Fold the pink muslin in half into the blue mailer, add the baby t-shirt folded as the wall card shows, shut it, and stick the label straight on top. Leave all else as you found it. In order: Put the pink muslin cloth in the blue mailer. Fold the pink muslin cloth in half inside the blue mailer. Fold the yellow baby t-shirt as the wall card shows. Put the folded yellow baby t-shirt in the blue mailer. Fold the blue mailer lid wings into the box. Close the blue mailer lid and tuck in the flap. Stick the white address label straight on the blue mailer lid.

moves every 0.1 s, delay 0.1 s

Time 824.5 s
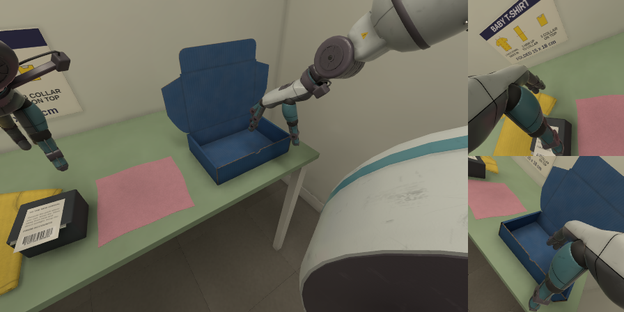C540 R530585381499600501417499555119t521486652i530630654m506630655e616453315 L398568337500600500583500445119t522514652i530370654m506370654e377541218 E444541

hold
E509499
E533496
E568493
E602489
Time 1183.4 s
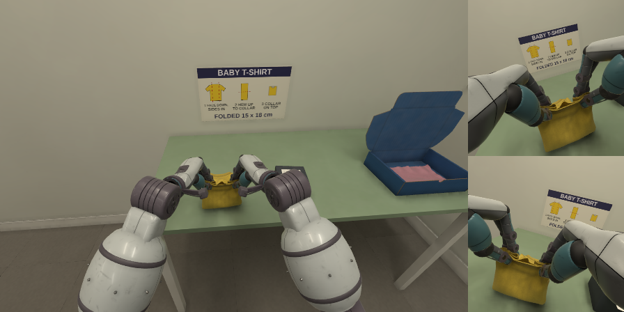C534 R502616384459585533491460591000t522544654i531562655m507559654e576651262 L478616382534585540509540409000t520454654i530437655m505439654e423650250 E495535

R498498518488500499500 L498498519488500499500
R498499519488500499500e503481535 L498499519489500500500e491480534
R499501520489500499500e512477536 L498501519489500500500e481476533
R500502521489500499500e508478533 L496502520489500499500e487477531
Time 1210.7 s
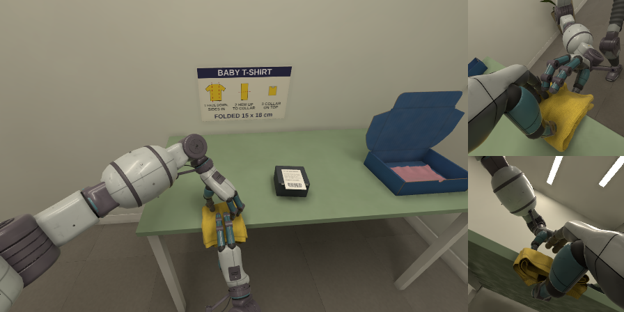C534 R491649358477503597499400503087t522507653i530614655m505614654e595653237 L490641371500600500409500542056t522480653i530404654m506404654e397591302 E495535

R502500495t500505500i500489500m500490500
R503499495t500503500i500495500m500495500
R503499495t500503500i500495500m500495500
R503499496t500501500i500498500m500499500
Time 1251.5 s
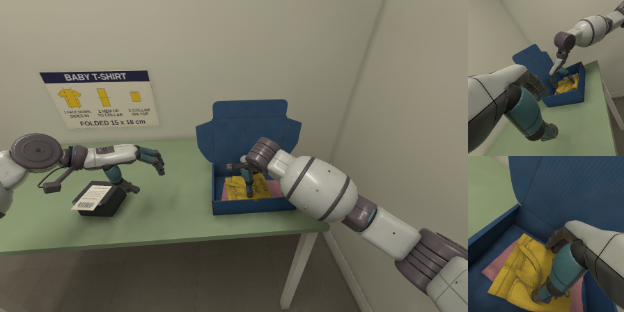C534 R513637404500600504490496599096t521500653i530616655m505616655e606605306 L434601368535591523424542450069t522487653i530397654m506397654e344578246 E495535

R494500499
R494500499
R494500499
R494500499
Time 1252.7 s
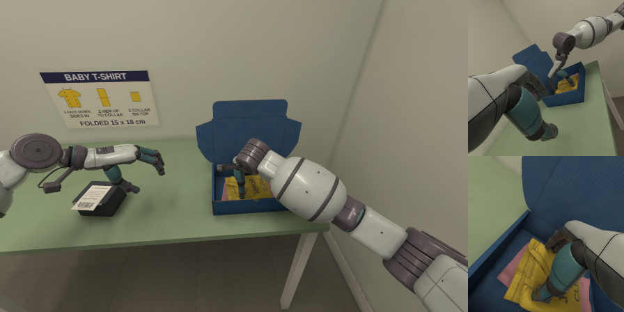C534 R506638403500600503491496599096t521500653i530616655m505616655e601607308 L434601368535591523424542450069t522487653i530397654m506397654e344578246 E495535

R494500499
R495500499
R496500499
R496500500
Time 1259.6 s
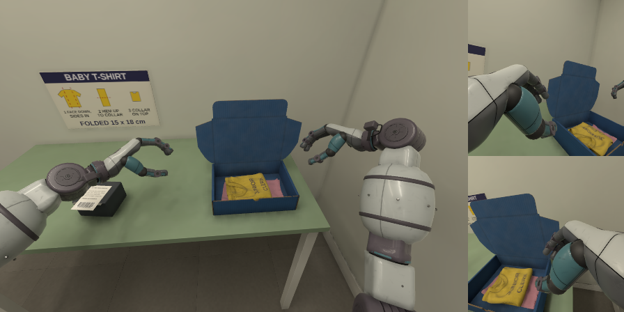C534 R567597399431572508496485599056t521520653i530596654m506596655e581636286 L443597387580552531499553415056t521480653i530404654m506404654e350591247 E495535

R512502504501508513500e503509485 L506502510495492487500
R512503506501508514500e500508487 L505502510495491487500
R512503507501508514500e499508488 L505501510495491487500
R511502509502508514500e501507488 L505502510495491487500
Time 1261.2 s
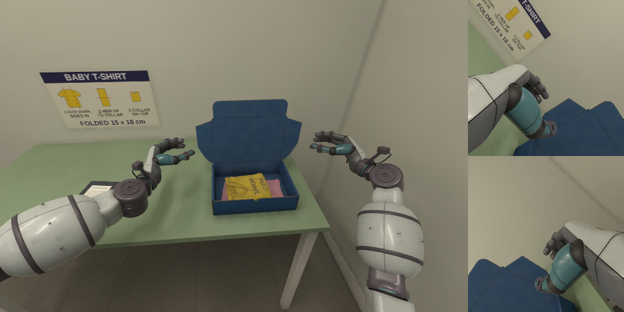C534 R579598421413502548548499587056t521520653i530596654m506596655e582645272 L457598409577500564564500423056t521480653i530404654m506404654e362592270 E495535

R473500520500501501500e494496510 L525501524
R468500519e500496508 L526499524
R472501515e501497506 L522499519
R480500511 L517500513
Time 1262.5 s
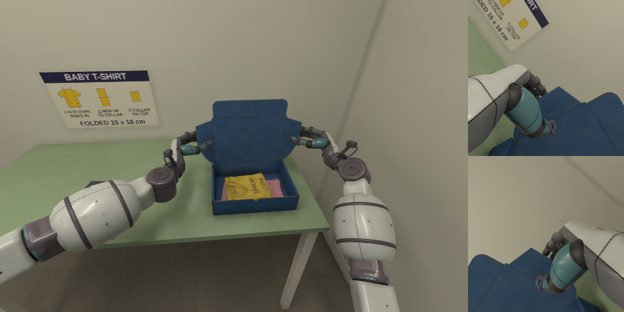C534 R563598431413500550550500587043t522526653i530590654m506589655e579643276 L470598422576500565565500424044t521474653i530410654m506410654e373594282 E495535

Rt500510500i500489500m500489500 Lt500491500i500510500m500511500
Rt500510500i500490500m500494500 Lt500491500i500510500m500510500
Rt500503500i500495500m500495500 Lt500492500i500504500m500505500
Rt500503500i500496500m500497500 Lt500498500i500504500m500503500
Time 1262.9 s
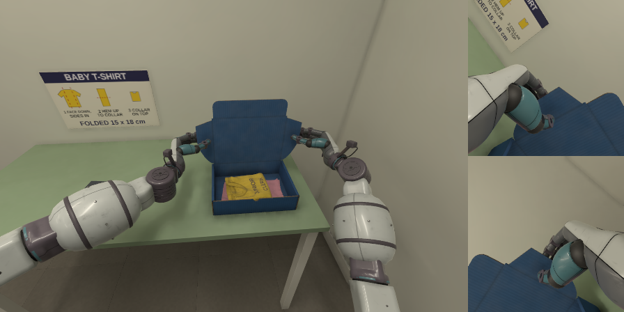C534 R563598431413500550550500587018t522539653i530577655m506578655e579643276 L470598422576500565565500424019t521462653i530422654m506423654e373594282 E495535

Rt500502499i500498499m500498499 Lt500498500i500503500
Rt501509497i500494498m500497498 Li500502500
Rt501516495i500489497m500494498 Lt501489497i500507498m500504498
Rt501516495i500489497m500494498 Lt502480494i500512496m500508497
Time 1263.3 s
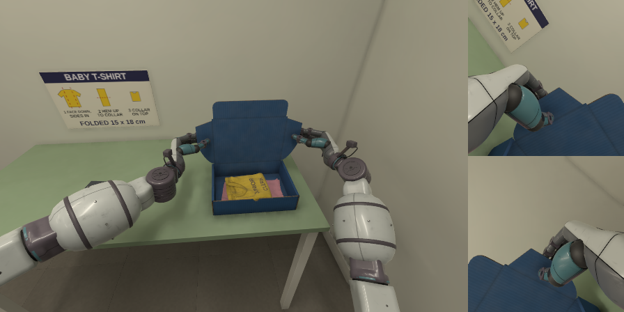C534 R563597431413500550550500587012t522542652i530574654m506575654e579643276 L470598422576500565565500424015t522460653i530425654m506425654e373594282 E495535

Rt501512496i500491497 Lt502481494i500512496
Rt501509497i500493497 Lt501491497i500506498m500504499
Rt500505499i500496499m500498500 L499500499t500497499i500502499m500501500
Rt500502500i500498500m500500501 Lt499500500i499500500
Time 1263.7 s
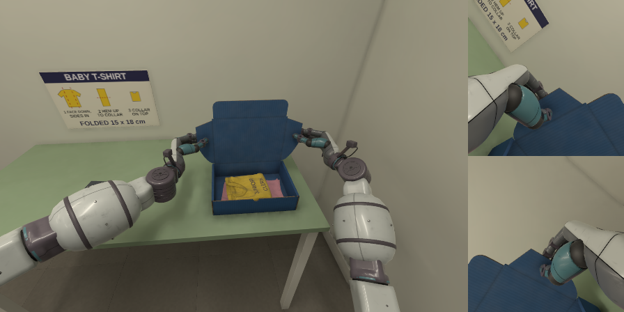C534 R563598431413500550550500587001t522549651i530569653m506571653e579643276 L470598422576500565565500424001t522451651i530430653m506429653e373594281 E495535

R500500499t500500501i500499500 L498500499t500502501i500499501m500500501
Rt500498501i499500500m500501500 L497500499t500503501i500498501
Rt500497501
R499500499t499496501i500501500 L498500498499500499500
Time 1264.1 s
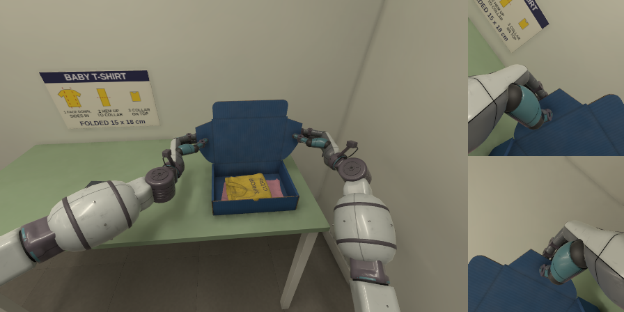C534 R563597430413500550550500587004t522547652i530571654m505572654e579643276 L469598422576500565565500424005t522454652i530428654m506429654e372594281 E495535

Rt500498500i500499500m500499500 L498500498t500502501
Rt500499500i501500500 L498500499500500500500
R500500499t500497501i500503501m500502501 L499500499t500502501
L499500499t500502500i500498500m500497500
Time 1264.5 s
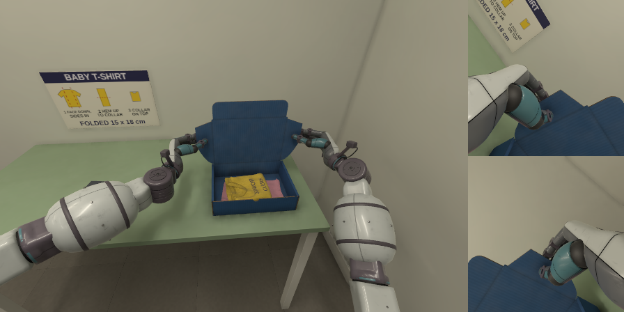C534 R563598430413500550550500587007t522544652i530571654m505572654e579644276 L469598421576500565565500424008t522456653i530428654m506429654e372593280 E495535

hold
Li500498501m500497500
hold
Rt500504500i500497500m500497500 Lt500499500i500500501m500502500
R500500498500501500500t500505499i500497499m500498499 L501500498500499500500t500496500i500504500m500504500
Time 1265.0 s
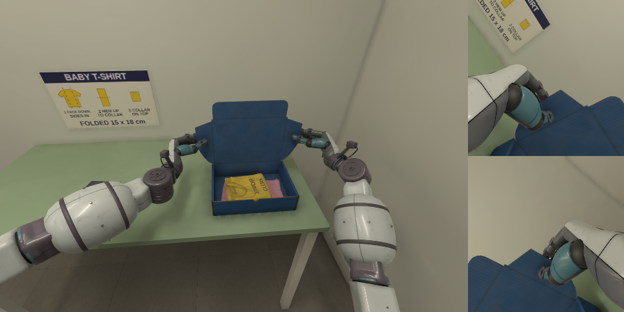C534 R563598430413500550550500587012t522542653i530574655m505574655e579644275 L468598421576500565565500424012t522458653i530425655m506425654e372593280 E495535

R499500496500502500500t501514496i500491497m501495498 L501500496500498500500t500496500i500504499m500501500
R499500493500503500500t502521493i500487495m501493497e500505492 L502500494500497500500t501487496i500510496m500504498
R499500492500503500500t502517494i500489496e504505489 L502500493500497500500t502480493i499514495m501506497
R499500491500504500500e504505488 L503500493500496500500
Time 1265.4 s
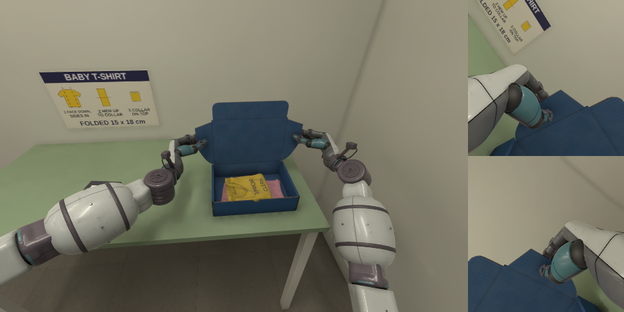C534 R563598428415500552552500585001t522549652i530569654m506571654e579645272 L469598419574500567567500426003t522452652i530431653m506429654e372594280 E495535

R497499492500504500500t501513495e502505488 L504500493500496500500t502481492i499512495m500506497
R496500492500504500500t501512496i499491497e499506489 L505500493500495500500t502483493i500511495
R495500493500504500500t501510496i499492497m500495498e497506490 L505500493500495500500i500512496m500506498
R494500493500504500500t501509497e494505490 L507500493501495500500
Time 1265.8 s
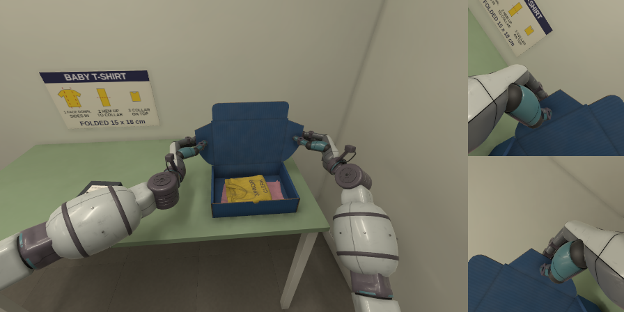C534 R563598425418500557557500582000t522550652i530569654m506571654e580647268 L470598416570500571571500430000t522450651i529431653m505429653e372595279 E495535

R494500494500504500500i500492497e493505491 L507500494501496500500t502485495
R494500494500504500500e493505492 L508500495500496500500t502487496i500513495
R493500496500504501500i500491497e494504494 L509500497500497500500t502490497i500513495
R493500497500503501500t501507498e496503495 L509500498500497500500t501492497i500511496
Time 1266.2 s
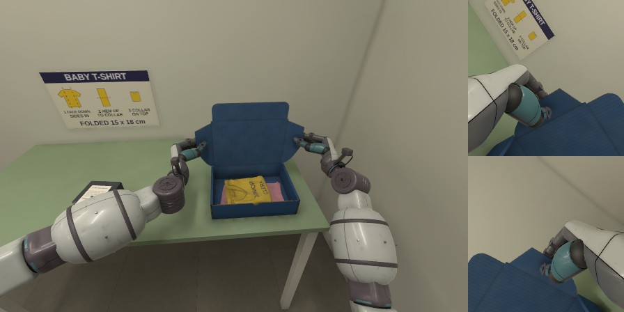C534 R562598423421501561561500579000t522551651i530570654m506571654e578649265 L470598414566500575575500434000t522448651i530430654m506429654e373597280 E495535

Ri500490497e498502497 L508500499t501494498i499509496m500506497
L507499499t501496499i499508497m500505498
R495500501500500500500 Li499510496
Rt502504499 Lt501495498i500511496
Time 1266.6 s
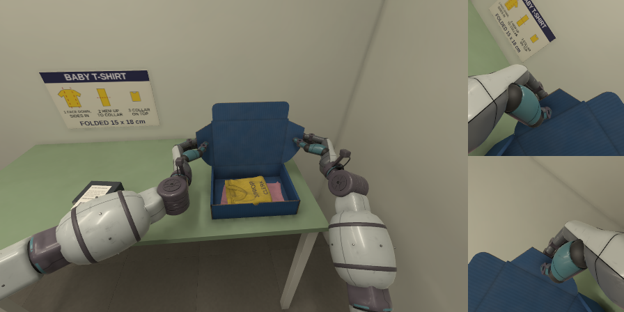C534 R561598422423500564564501577000t521552651i530571654m506572654e578650264 L471598414563500577577500437000t522448651i530430654m505429654e375598280 E495535

Rt502503499
R495500500i499491497
R495500500500500500500t501502500e498500500 L505500500500500500500t501494498i499511496m501506497
R495500500500502500500e496501499 L505500499500498500500t501493498i499512496m501507497
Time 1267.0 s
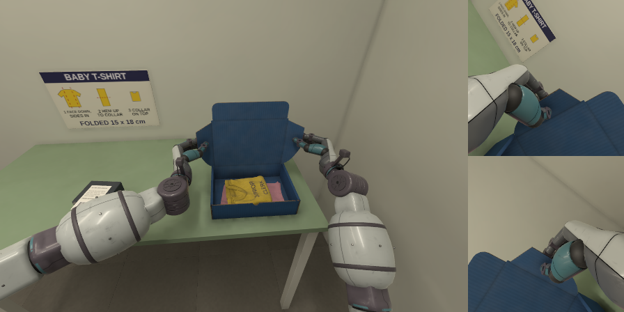C534 R561598422423500564564500577000t522552651i530571654m506572654e578650263 L472598414563500577577500437000t522448650i530430654m505429654e375598280 E495535

R495500499500504500500e490503498 L506500498500496500500
R494500498500506499500i500492497m500495498e480505497 L506499498500494500500i500512495
R494500497500508499500t501502499i500494498m500496498e473506496 L506499497500493500500
R494500497500509500500t501501499e469506495 L506499496501491500500
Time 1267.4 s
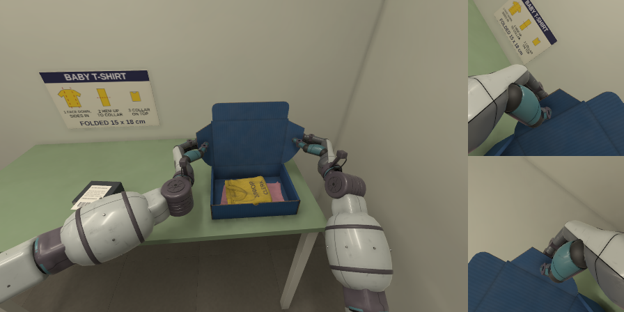C534 R561598421428500569569500572000t522551652i530570654m506571654e572651262 L472598413558500582582500442000t522448651i530430654m506429654e378600282 E495535

R494500496500510500500t501500500i500495498e467505495 L507500496501490500500
R494500496500511500500t501502500i500493498e465504495 L507500496500490500500
R494501496500511500500t501506498i500491496m500495498e464504495 L507499496500490500500
R493501495500510500500t501507498e463503495 L507499496500490500500
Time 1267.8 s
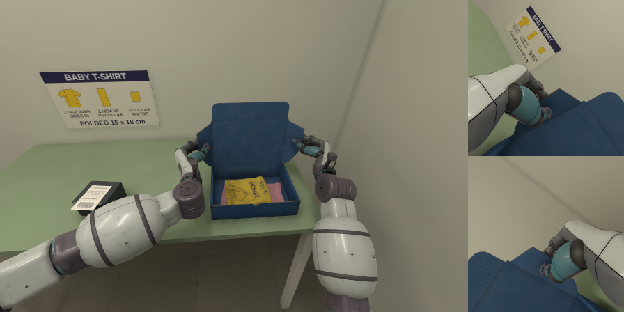C534 R560598420439500579579500561001t522549652i530570654m506571654e559653259 L472598412546500589589500454000t522448651i530430654m506429654e384604284 E495535

R493501495500510500500t501506498i500492497m500496498e462501495 L509499496500489500500
R493500495500511500500e461500496 L509499496501489500500
R492500496500511500500t501507498i499491497e461498496 L510499496501490500500
R491500496500510500500e460497497 L510500497500490499500
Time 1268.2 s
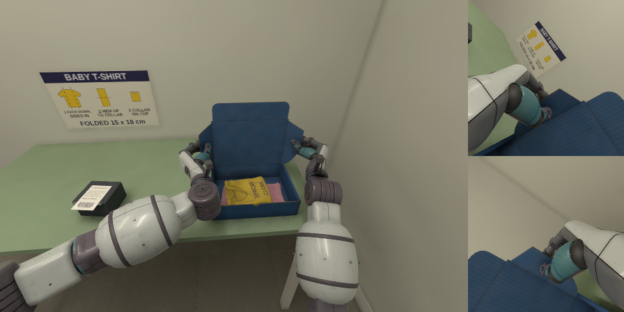C534 R559598418451500587587499549000t522550652i530570654m505571653e545654257 L474598410532500595595500468000t522448651i530430654m506429654e392608287 E495535

R491500496500510500500e459495497 L510498497500490499500
R492501497500510500500e458494498 L510500497500490500500
R492500498500508500500t501505498e462493499 L509500498501492500500t501494498i499511496
R493500498500506500500e471494499 L507500499500494500500
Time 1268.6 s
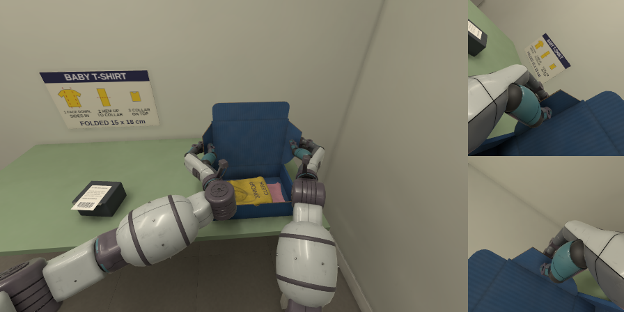C534 R557598416463500593593499537000t522550652i529570654m505570653e530652256 L477597409519500598598500481000t522449651i530431654m506430654e401611291 E495535

R494501499500504500500e482495499 L505500499500496500500
Re490497499
Rt501506498 Li500509496
Rt501507498
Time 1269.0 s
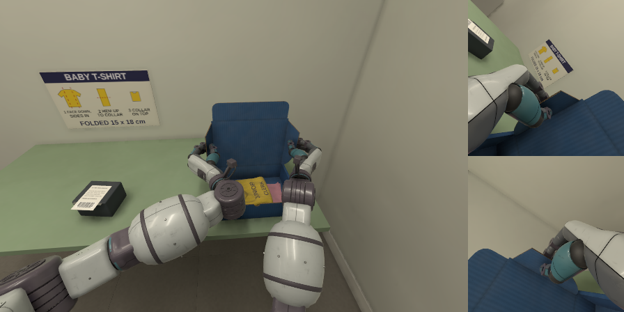C534 R556598416468500595595499532000t522550652i529569654m505570653e526650256 L478598408514500599599500486000t522449651i530431654m506430653e404612292 E495535

L502500501500500500500m500505498
R499500500t501504499i500495499m500498500e505502499 L503499500500501500500t501496499i499506498m500503499
R497500499500497501500t500501500i500499500m500499500e519506498 L504499499500503500500t500499500i500501500m500501500
R496500498500495501500t500499500i500500499m500501500e531509496 L505499499500506500500t500501500i500499500m500499500
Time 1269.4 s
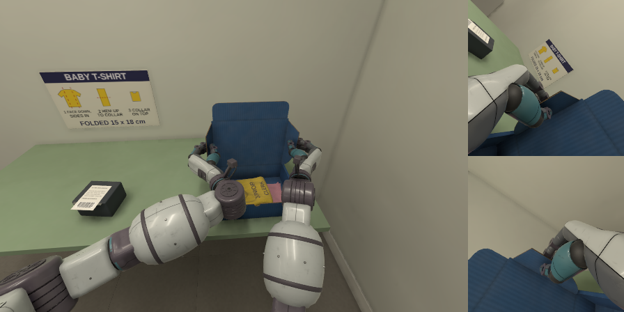C534 R555597415467500594594500533000t522550652i529570654m505570653e529651255 L478598408515500599599500485000t522450651i530430654m506430654e404611292 E495535

R495500498500493501500i500500499e537509496 L506500499500507500500
R495500498500493500500t500498499i500500499m500501499e539507496 L506500499500507500500t500501500i500500499m500500499
R494501498500493500500t500498500i500500499e540506496 L507500498501507500500t500502500m500500499
R494501498500493500500t500495500i500503500m500503499e540505496 L506499498501507500500t500505500i500498499m500497499
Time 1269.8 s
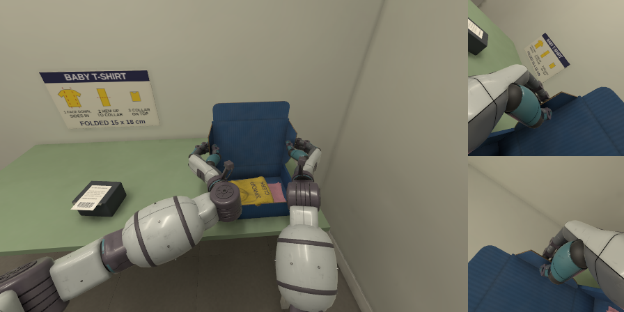C534 R554597414460500592592500540004t522548651i529572654m505573653e540654254 L480598408523500597597500477003t522450651i530427654m506427654e401611291 E495535

R495501498500493500500t500490501i500508500m500508500e540504497 L506499498500507500500t500511501i500493500m500492500
R495500498500493500500t500486502i500513501m501513501e540502498 L507499499500507500500t500514501i499488500m500488500
R495500498500493500500t500485501i500515500m501516501e540501498 L507500499500507500500t500516501i499485500m500485500
R495500498500493500500t500486500i500516499m501518500e538499499 L506500498500507500500t500515501i499484499m500484499
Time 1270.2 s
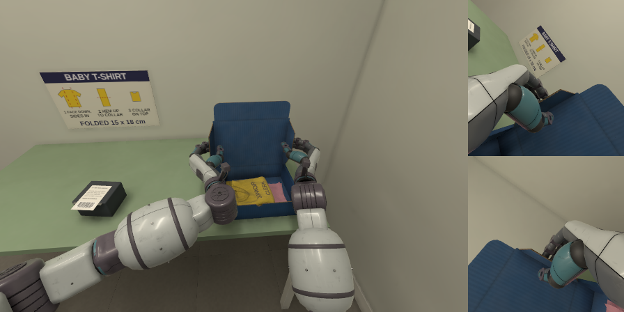C534 R551598413450499587587500550033t522534653i529587655m506587654e559656253 L483598407533500594594500467032t522465652i530413654m506413654e396609289 E495535

R494500498500493500500t500489500i500514499m501516500e534498499 L506500498500507500500t500512501i500486499m501486499
R494500498500493500500i500509499e530497499 L506500499500507500500m501491500
R494500498500493500500e528497500 L506500500500507500500i500497500
R495500498500493500500i500498500m500499500e527497501 L506500500500507500500i500502501m500501501
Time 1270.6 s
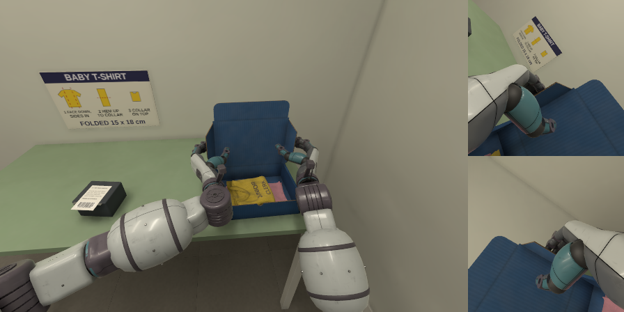C534 R548598412443499582582500557059t522524653i530603653m507604654e571655253 L485598406542500591591500458059t522476653i529397653m507397654e393608288 E495535

R494500499500492500500i500495501m500496500e527496501 L507500500500507500500i500505501m500505501
R493500500500492500500i500493501m499494500e527494502 L507500500500507500500i500507501m499507501
R493500501500493500500i500492501m499492500e526493503 L507500501500507500500i500508500m499508500
R493500501500493500500i500492500m499491500 L507500502500507500500i500509500m499509500
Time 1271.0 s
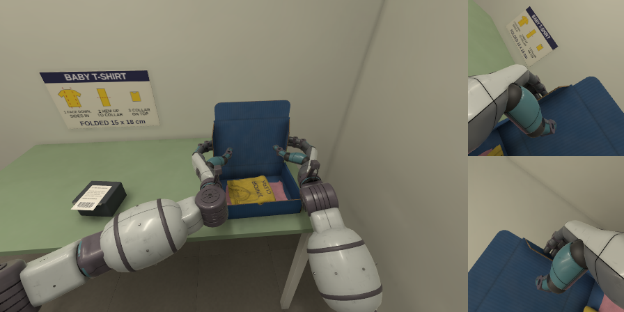C534 R546598412436499577577500564058t522523653i530600654m506603654e579653253 L488598406549500587587500451057t522477653i529400655m506400655e391607287 E495535

R492500502500493500500i501493500m500490500 L508500503500508500500i500508500m500508499
R494500502500494500500i500496500m500490499 L507501503500507500500i501507500m500509499
Ri500499500 L504501503m500507499
Rm500498500 Li500501500m500501500
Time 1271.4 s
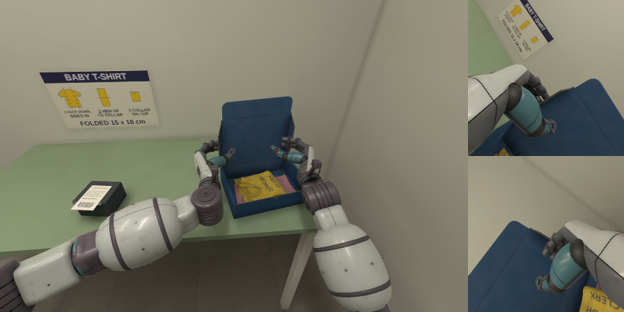C534 R543598412430499571571500570048t522523653i530592654m506591654e588650255 L491598407556500583583500444047t522477653i530409655m506410654e389605287 E495535

Ri500501500m500501501 L500499500i500498500m500498500
R500500500m500502501
Lm500498500
hold
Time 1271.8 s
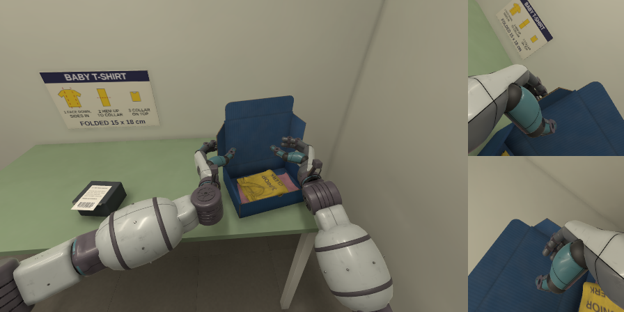C534 R543598412429499571571500571049t522524653i530593654m506592655e589650255 L491598407557500582582500443049t522477653i530407655m506408654e389605287 E495535

hold
R501499497500499498500
R503498494500499495500
R505497491501498491500
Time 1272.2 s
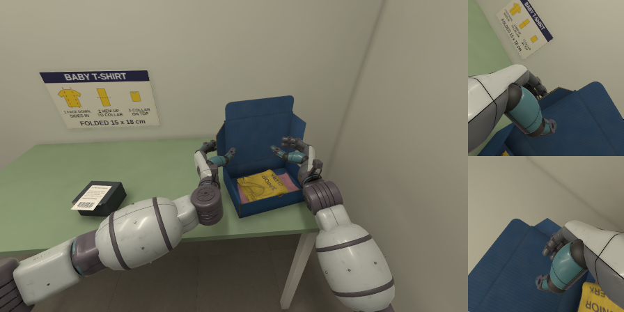C534 R544598411429502570570498571049t522524653i530593654m506593655e592649255 L491598407557500582582500443050t522477653i530407655m506407654e389605287 E495535

R505495489502498488500
R505492488502498487500
R505489488502497486500
R504487489502497485500
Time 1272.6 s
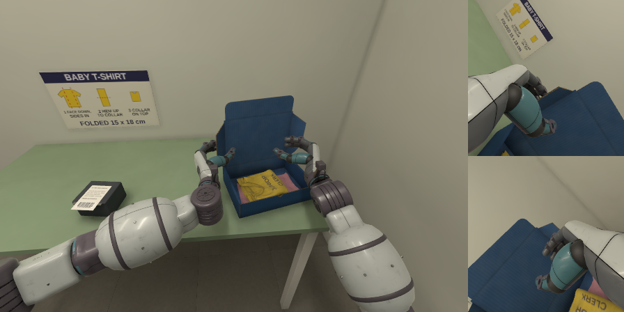C534 R545596406428511569567485572049t522524653i530593654m506593655e600647253 L491598407557500582582500443050t522477653i530407655m506407654e389605287 E495535

R503486491502497484500
R501485492503497484500e538476507
R500482494503497484500
R498478495502497485500
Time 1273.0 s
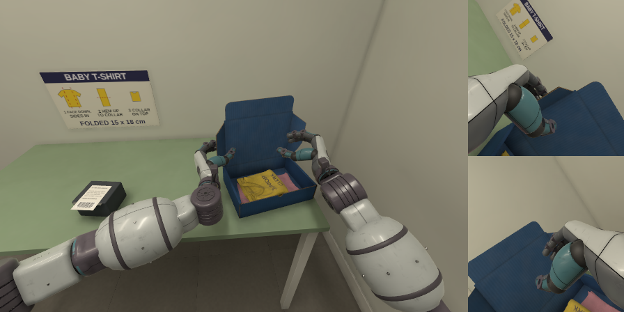C534 R546589402430526567558466574049t522524653i530593654m506593655e619636256 L491597407557500582582500443050t522477653i530407655m506407654e389605287 E495535

R497473496502497485500
R496472496502497485500
R495471497502497485500e531463520
R495472498502497485500
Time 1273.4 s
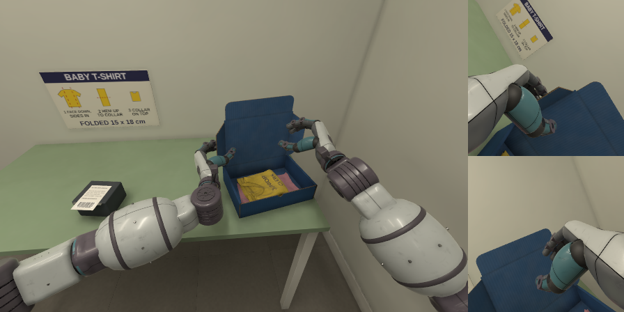C534 R545578401435539565546452574049t522524653i530593654m506593655e631623264 L491597407557500582582500443050t522477653i530407655m506407654e389605287 E495535

R495476499502497484500
R495479500501496484500
R495479501501496485500
R495480502501497485500
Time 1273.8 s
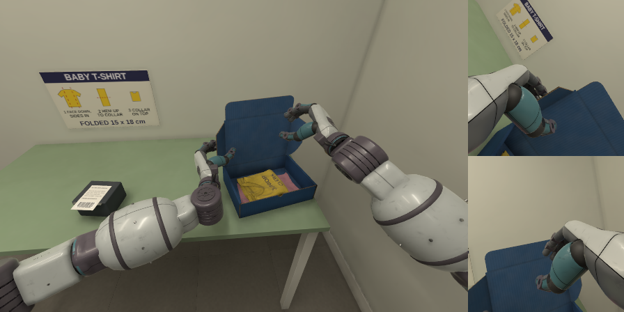C534 R543569401443551564531441575049t522524653i530593654m506593655e640608272 L491597407557500582582500443050t522477653i530407655m506407654e389605287 E495535

R494482503500497485500
R493482505500497484500
R494482506500496484500
R494483507501496485500
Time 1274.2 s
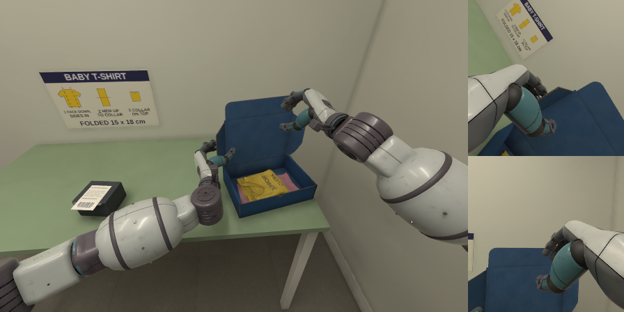C534 R541563402453563562513435575049t522524653i530593654m506593655e644595280 L491597407557500582582500443050t522477653i530407655m506407654e389605287 E495535

R494483507501497485500e503470519
R493485508501497485500
R492486509500496485500
R491489510500496485500
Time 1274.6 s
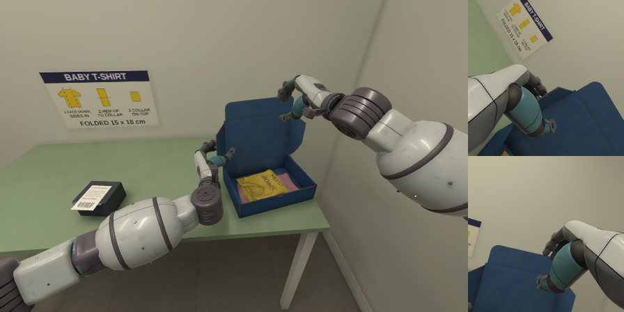C534 R539557405463570562498433574049t522524653i530593654m506593655e644586287 L491598407557500582582500443050t522477653i530407655m506407654e389605287 E495535

R491489511501497485500
R491491512500497485500
R491493514498497486500
R489494521493498490500
